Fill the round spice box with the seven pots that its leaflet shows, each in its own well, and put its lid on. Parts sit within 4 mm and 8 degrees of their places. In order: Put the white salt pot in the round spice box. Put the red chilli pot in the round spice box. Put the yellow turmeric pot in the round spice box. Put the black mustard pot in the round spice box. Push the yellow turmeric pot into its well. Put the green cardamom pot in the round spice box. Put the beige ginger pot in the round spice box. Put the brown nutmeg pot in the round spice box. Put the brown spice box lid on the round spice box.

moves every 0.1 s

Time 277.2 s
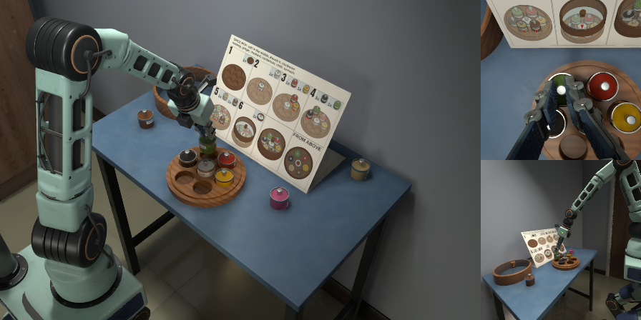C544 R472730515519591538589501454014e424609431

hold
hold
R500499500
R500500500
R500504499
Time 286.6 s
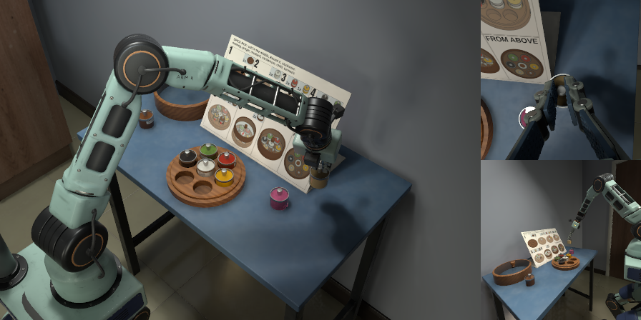C544 R543720473519589541591499460014e452621439

R452494482
R450495485
R449495490
R449496495
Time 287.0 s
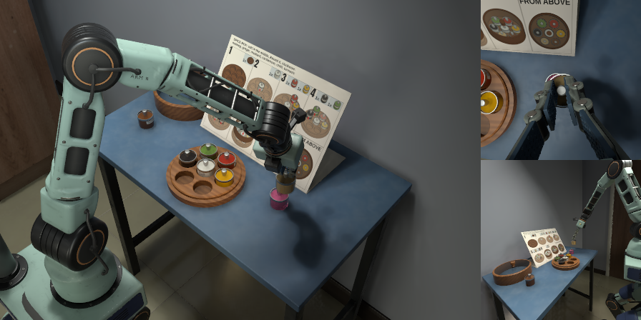C544 R520718467519589541592499460014e436610426

R449497499
R449499503
R448499507500500501500
R448500511
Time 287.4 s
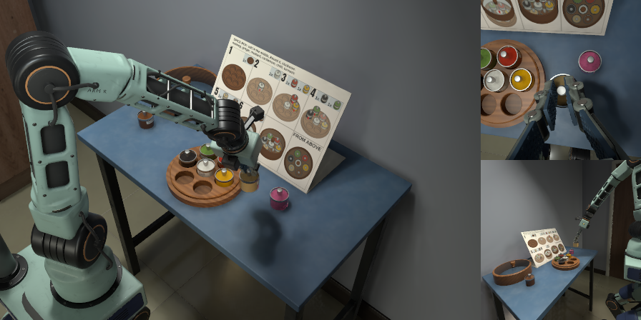C544 R497717469519589541591499460014e422604409

R451501514
R452502518
R452504521
R453506524500500501500
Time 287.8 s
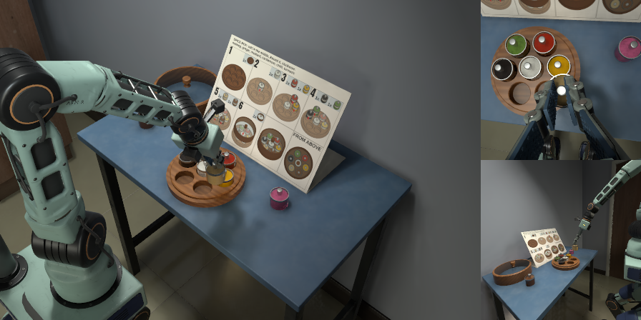C544 R479719476519589541592499460014e417603397

R456508526
R500500500500500500500
hold
hold
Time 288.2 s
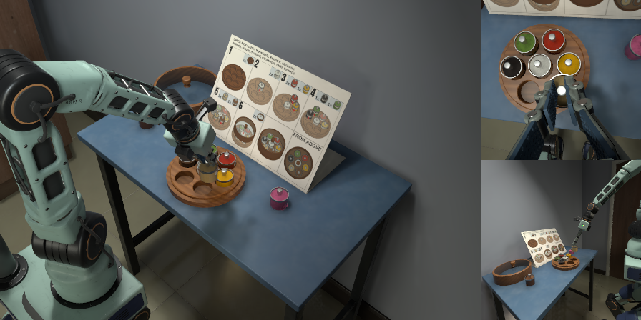C544 R474719479518589541592500460014e416603397

hold
hold
hold
hold
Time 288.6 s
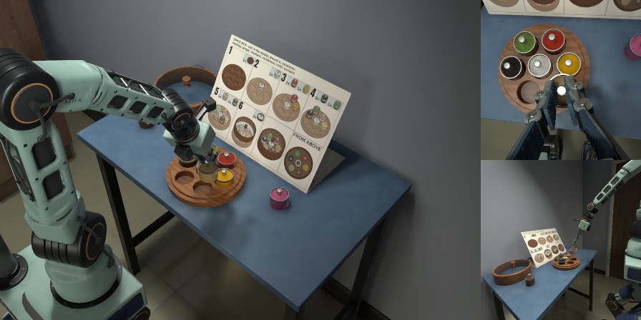C544 R474719479519589541592499460014e416603397

hold
Re504500496
hold
hold
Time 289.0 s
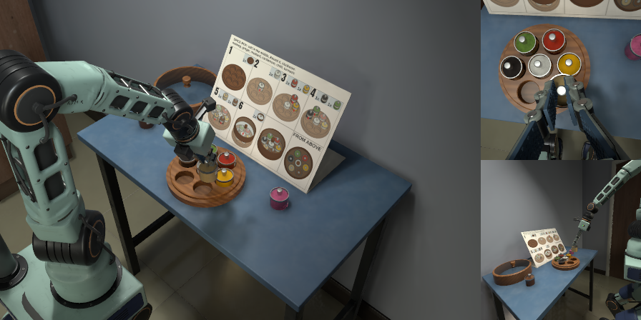C544 R474719479519589541592499460014e417603396

Re503501498
hold
hold
hold
B498502500
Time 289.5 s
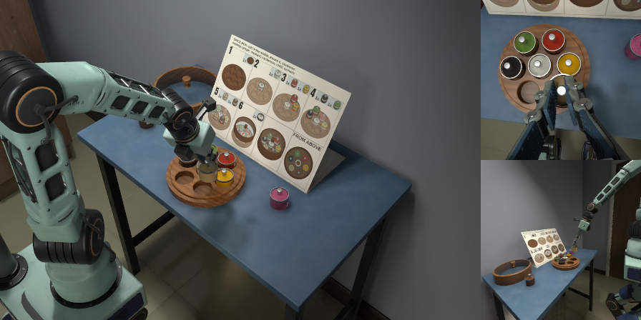C544 R474719479519589541592499460014e418603395

B494509500
B488517500
B483524500
B480528500
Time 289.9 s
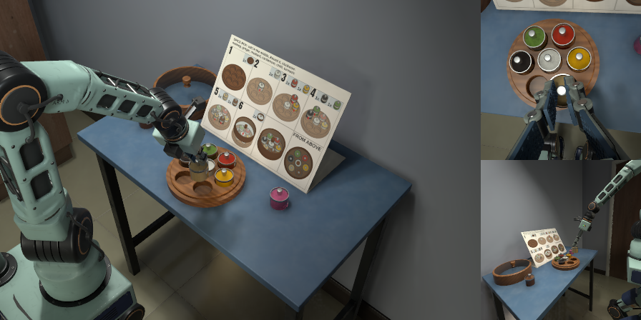C544 R466719480519589541592499460014e410603397

B479530500
B479529500
B482525500
B487519500
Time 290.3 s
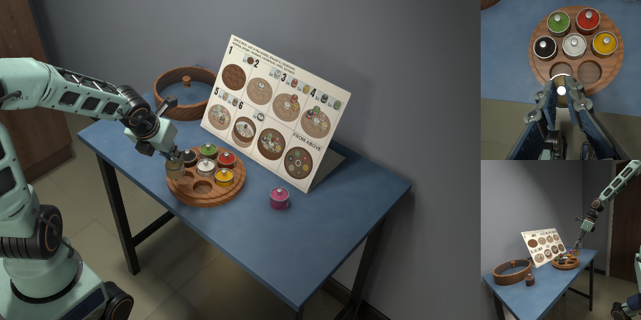C544 R452719482519589541592499460014e395603399

B492511500
hold
hold
hold
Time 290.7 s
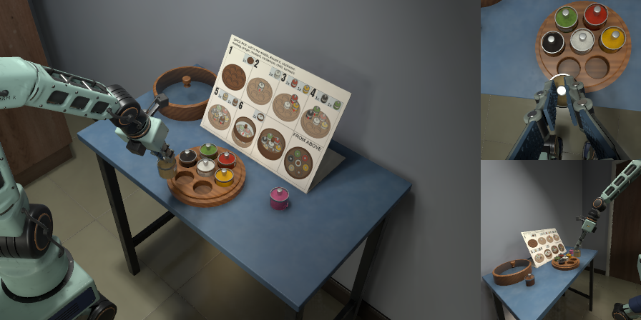C544 R447719483519589541592498460014e391603399

hold
hold
R505504506
R511509513
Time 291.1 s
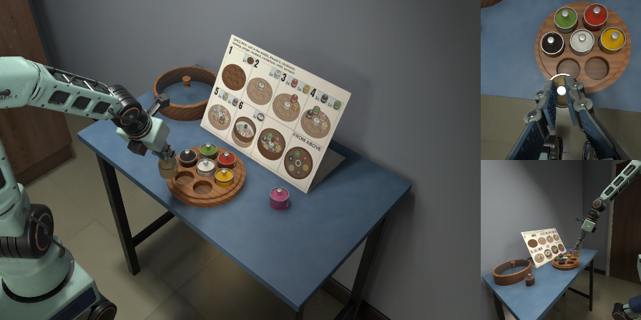C544 R449720484519589541592499460014e392603401

R516516519500500501500
R518519520
R515519517
R509517511
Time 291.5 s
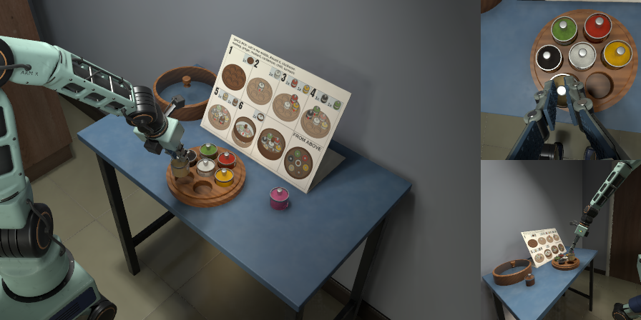C544 R455728492518590540592500460014e393605422

R504511504
R501503501
hold
hold
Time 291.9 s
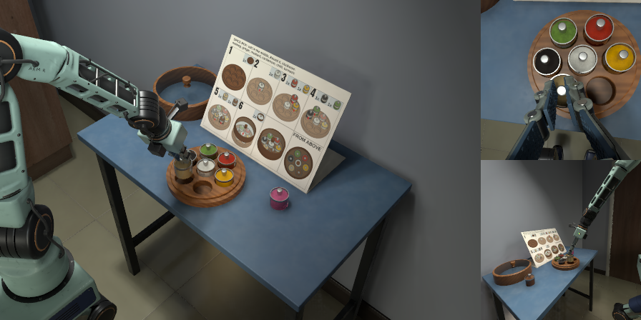C544 R456731493518589541591500460014e394606426

R500504500
R500508500
R500510499
R500508499
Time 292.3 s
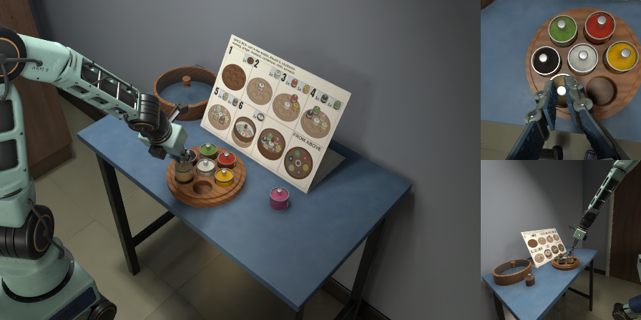C544 R456733493518589541592500460014e396606428

R500508499
R500508500
R500508500
R500508500
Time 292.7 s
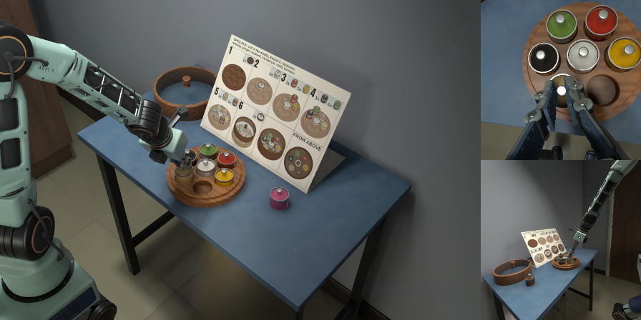C544 R456737493518589541591500460014e397607430

R500508500
R500507500
R500504500
hold
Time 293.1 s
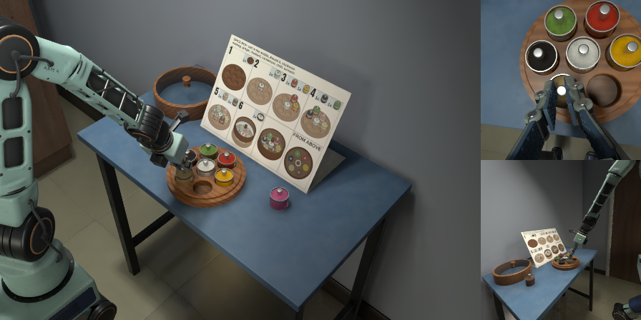C544 R456740493518589541591500460014e399608432

hold
R500501500500500500522
hold
hold
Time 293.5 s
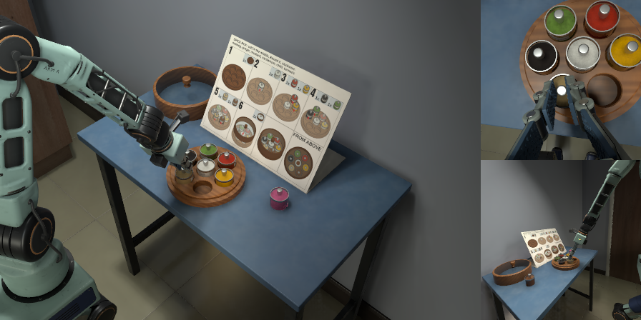C544 R456740493518589541591500460016e399608432

hold
R500500500
hold
R500499500
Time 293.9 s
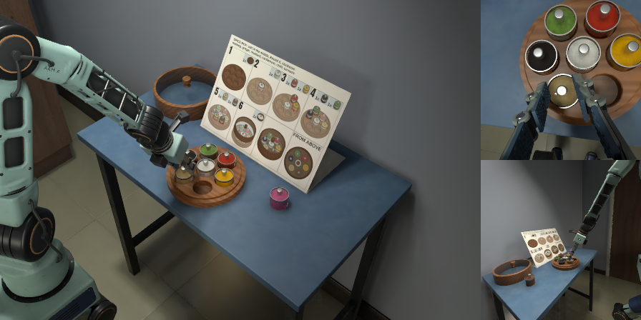C544 R456740493518589541591500460036e399608432

R499491498
R497483497
R494481502
R490482510
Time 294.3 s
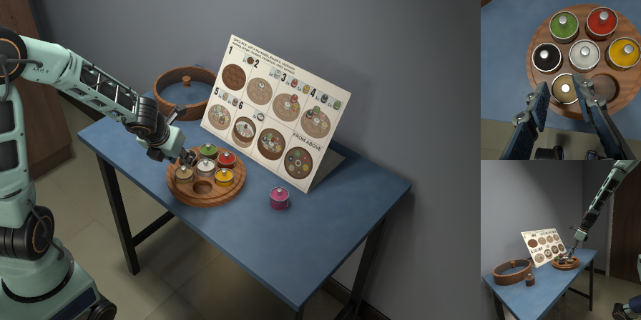C544 R455734492518589541591500460036e396606427

R484485523500499500500
R479489533499497500500
R476493540499496500500
R474494544500495501500
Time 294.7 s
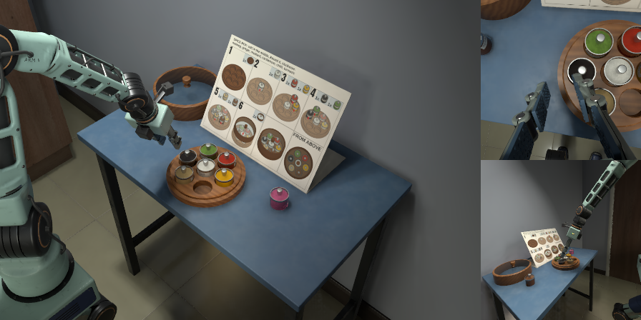C544 R445729508516590541593499464036e391607429

R474496544500494501500e487507524
R474497545500494500500
R473498545500494500500
R475499544500494501500
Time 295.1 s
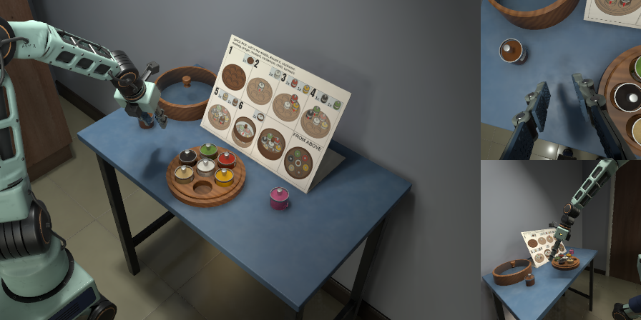C544 R434728528512590541596500472036e385610440

R475501545500494501500
R475503545500495500500
R477505542500496500500
R480507538500497500500
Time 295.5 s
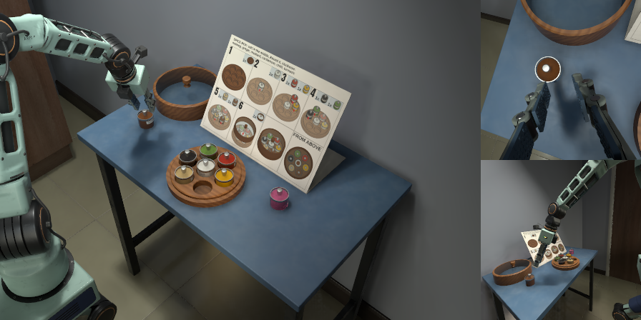C544 R425729545509591541598500479036e381617453

R487510530e492516522
R492512521e495513517
R497508510e499507509
R500503503e501501502
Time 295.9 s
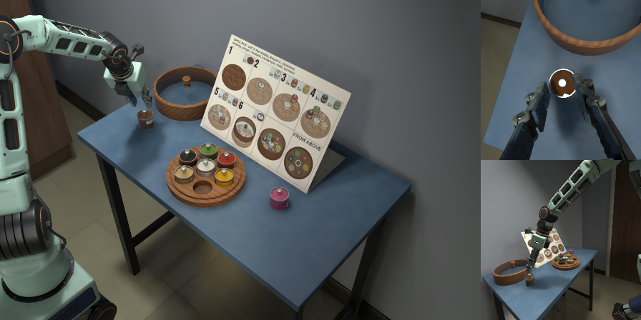C544 R421733555509591541598500480036e378623461

R500500500e501499499
Re501499499
hold
hold
R501508502
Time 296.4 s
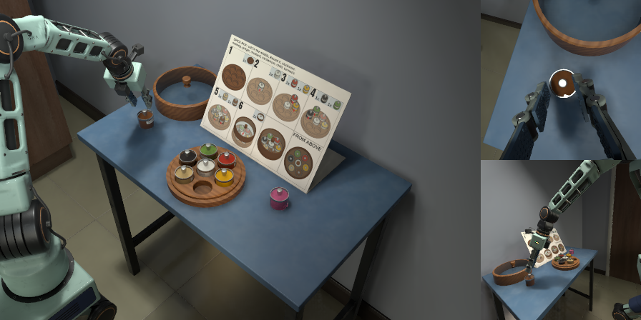C544 R421734554509591541598500480036e379623461

R501516504
R502518505
R501515505
R501512505
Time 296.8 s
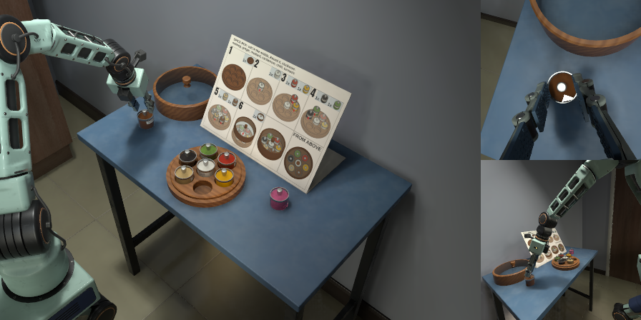C544 R421740556509591541598500480036e380626465

R500509504
R500504502
hold
hold
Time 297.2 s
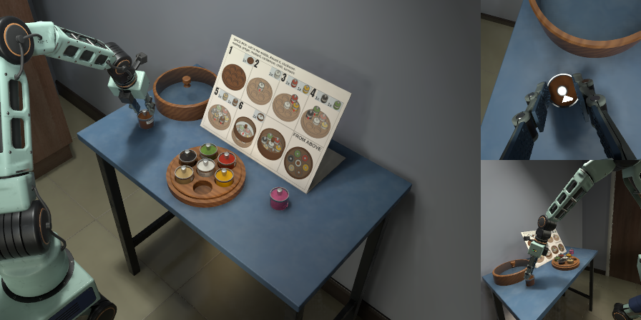C544 R421743558509591541598500480036e381627466

R500500499500500500464
hold
R500500500
hold
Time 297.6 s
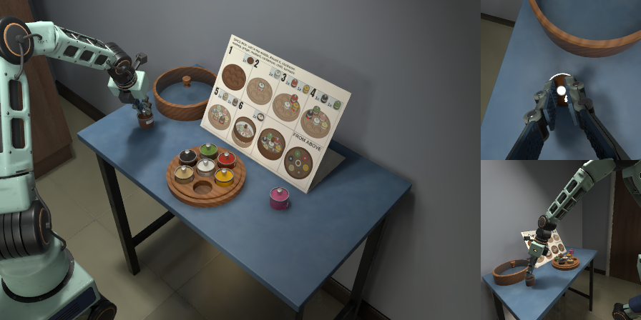C544 R421743557509591541598500480014e381627466

hold
hold
hold
hold
R503491498
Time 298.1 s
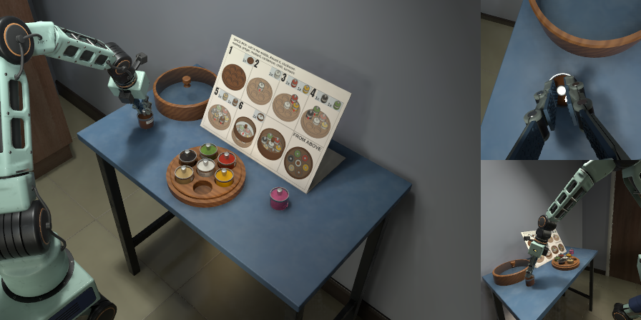C544 R421743557509591541598500480014e381627466

R507481494
R515474484501502500500e501486483
R523473475500504500500e502483479
R529473468500507500500e504482476
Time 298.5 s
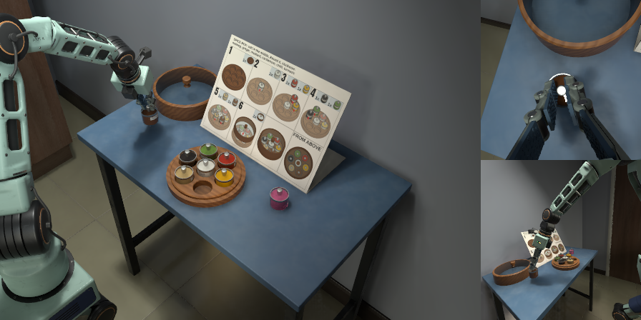C544 R426735553510590542597500478014e382622459

R533476464500510500500e504483476
R533481460500511500500e503484476
R533483458499513500500
R532485457499514500500
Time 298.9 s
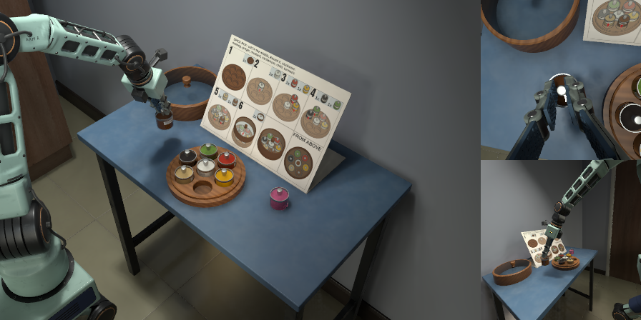C544 R440725536515590540593500464014e383614448

R531486456499515500500
R531488455499515500500
R530490453499515500500
R528493453500514500500
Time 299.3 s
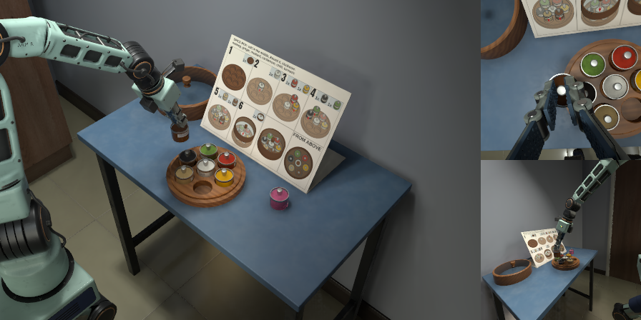C544 R455718514524591535581500442014e384609437

R526496453500513500500e502493479
R525501451499512500500
R523507452499510500500
R519518460499507500500
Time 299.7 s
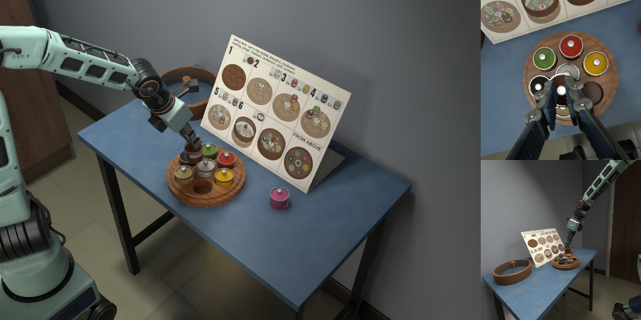C544 R465718493530590530570501429014e387606427

R514527469499504500500
R508528482
R503523492
R501513498
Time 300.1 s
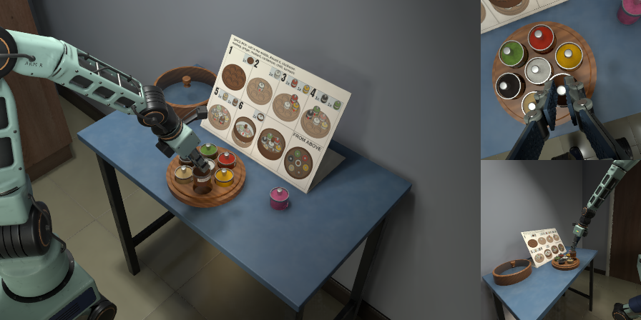C544 R469729484531591529568500426014e392607430

R500504500
hold
hold
R500504500
